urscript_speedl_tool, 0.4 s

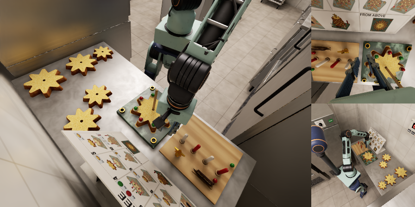R 95 490 224, 0 100 0, -91 0 41, 29. Base. Camera 608, 9 82 56, 99 -11 0

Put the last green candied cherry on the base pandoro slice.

speedl(in_tool([0.012, -0.209, -0.014, 0.00, 0.00, 0.00]), a=5)
rq_move(202)
set_base([0.000, 0.000, 0.000])
